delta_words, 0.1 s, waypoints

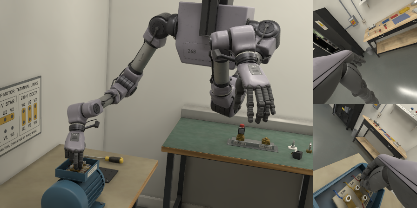R -265 668 1458, 0 100 1, 11 1 -99, 0, tips 14 40 124, 21 56 125, 5 56 125, -12 41 58, -27 39 52. L 271 284 1053, 0 100 0, -24 0 97, 96, tips 15 12 123, 26 -105 124, 5 -106 125, -16 -106 122, -40 -102 103. Base. Camera 883, 2 26 97, 100 -7 0

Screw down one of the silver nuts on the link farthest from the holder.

R right 2 near 2 cw 34 close 1t502517493i499491497m500491496r500501498l500501498 L right 0 tipaway 0 B500500500
